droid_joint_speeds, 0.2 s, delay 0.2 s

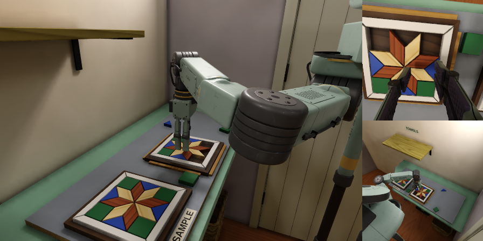R joints -71 92 81 125 83 96 121, 611 60 833, -1 0 -100, -9 100 0, 44. Torso joints 597. Base. Camera 371 670 1164, 36 -86 -37, -92 -39 2

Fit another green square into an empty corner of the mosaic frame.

[0.42, 0.12, 0.04, 0.18, -0.08, -0.12, -1.30, 0.55, 0.000, 0.000, 0.000, 0.00]
